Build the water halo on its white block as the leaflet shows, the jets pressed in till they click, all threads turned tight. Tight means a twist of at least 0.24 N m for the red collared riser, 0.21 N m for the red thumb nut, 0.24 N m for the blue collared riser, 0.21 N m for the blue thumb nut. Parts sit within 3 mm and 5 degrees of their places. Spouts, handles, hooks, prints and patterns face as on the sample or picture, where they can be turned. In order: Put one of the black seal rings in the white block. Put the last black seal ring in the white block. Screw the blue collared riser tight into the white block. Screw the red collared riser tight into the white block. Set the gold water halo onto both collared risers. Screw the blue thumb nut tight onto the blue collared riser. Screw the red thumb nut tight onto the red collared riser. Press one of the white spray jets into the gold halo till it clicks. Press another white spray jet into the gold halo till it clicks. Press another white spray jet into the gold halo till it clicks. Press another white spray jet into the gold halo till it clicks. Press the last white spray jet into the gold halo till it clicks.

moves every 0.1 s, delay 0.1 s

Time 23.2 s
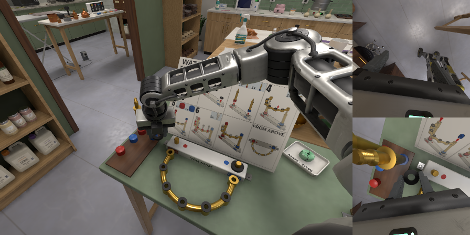C542 R493604349496597524599500514038e565527328 L369550257500600500592500539110e386502188 E477541

R530496501
R518498500
R508499500
hold
hold
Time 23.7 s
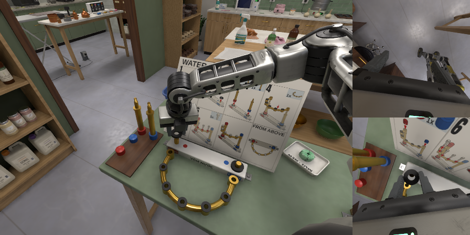C542 R505603349496597524599500514038e574527326 L369550258500600500592500539110e386502188 E477541

R499505500e497499501
R500510500
R500512500
R500513500
R499511500
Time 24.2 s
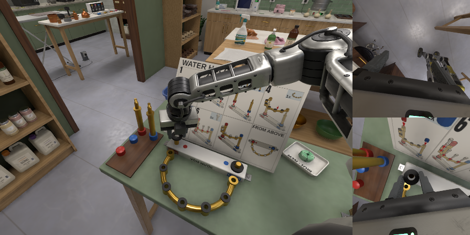C542 R505607349497597524599500514038e573529326 L369551258500600500592500539110e386502188 E477541

R500510500
R500510500
R500510500
R500510500
R500509500
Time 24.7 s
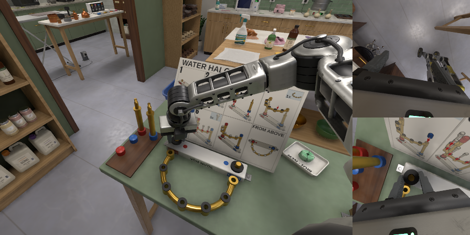C542 R504613349497597524599500514038e572532327 L369551257500600500592500539110e386502188 E477541

R500505500
hold
hold
R500500500501500500514
hold
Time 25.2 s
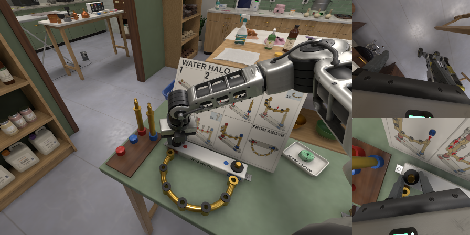C542 R504615349497597525599500514047e572532327 L369551257500600500592500539110e386502188 E477541

R500500500500500500500
hold
R500497500
R500491500
R500480500
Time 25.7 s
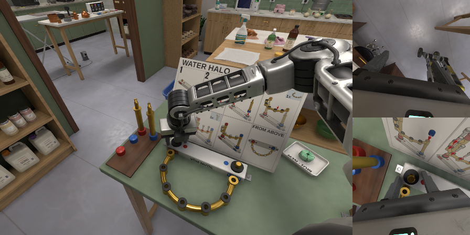C542 R504614349497597525599500514052e572532327 L369551257500600500592500539110e386502188 E477541

R499468500
R496459501499499500500
R492453504497496500500
R486453507495492499492
R479455510494489498500e480479502
